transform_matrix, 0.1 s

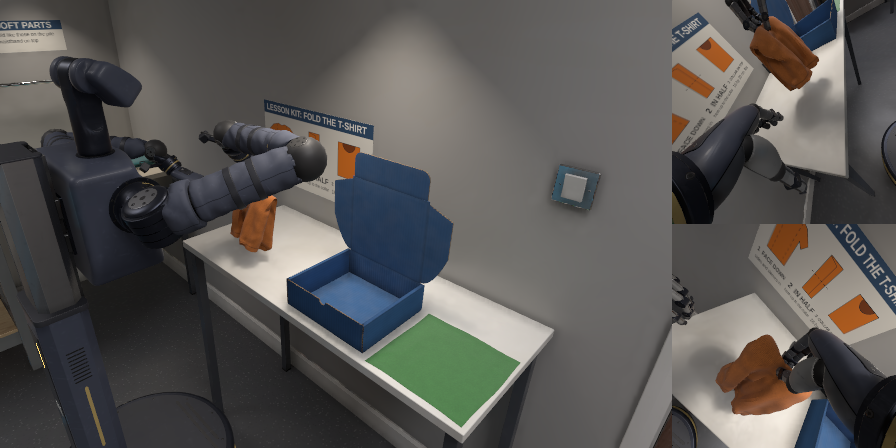R 442 -38 1047, 0 1 -100, 96 28 0, 0, tips 15 44 122, 17 60 126, 3 57 125, -13 52 122, -27 53 109. L 386 210 933, 8 -15 -99, -53 83 -16, 96, tips 15 12 123, 21 -106 124, 4 -106 125, -12 -107 122, -28 -101 104. Base. Camera -269 -1077 1549, 64 63 -44, 70 -71 1
right matrix: -0.280 0.960 0.000 0.442 0.960 0.280 0.005 -0.038 0.005 0.001 -1.000 1.047; gripper: 0.000; thumb: 0.015 0.044 0.122; index: 0.017 0.060 0.126; middle: 0.003 0.057 0.125; ring: -0.013 0.052 0.122; little: -0.027 0.053 0.109
left matrix: -0.844 -0.531 0.077 0.386 -0.536 0.831 -0.146 0.210 0.014 -0.165 -0.986 0.933; gripper: 0.096; thumb: 0.015 0.012 0.123; index: 0.021 -0.106 0.124; middle: 0.004 -0.106 0.125; ring: -0.012 -0.107 0.122; little: -0.028 -0.101 0.104
base: 0.000 0.000 0.000

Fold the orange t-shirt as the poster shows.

right matrix: -0.326 0.945 -0.002 0.442 0.945 0.326 0.004 -0.044 0.004 0.000 -1.000 1.048; thumb: 0.019 0.070 0.108; index: 0.019 0.039 0.117; middle: 0.005 0.048 0.121
left matrix: -0.844 -0.531 0.077 0.386 -0.537 0.831 -0.146 0.210 0.013 -0.165 -0.986 0.933; middle: 0.004 -0.107 0.125; ring: -0.012 -0.108 0.121; little: -0.028 -0.104 0.102
